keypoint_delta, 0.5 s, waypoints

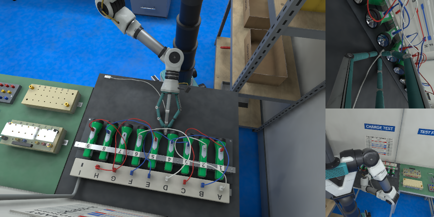R 14 779 277, -11 53 -84, -89 -42 -15, 16, tips 0 -15 198, 12 6 199, -12 7 198. Base. Camera 1594, 0 91 42, 100 0 0

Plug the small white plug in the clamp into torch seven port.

R500503500494497499508504501t500505501i496498501m504497502 B500500500
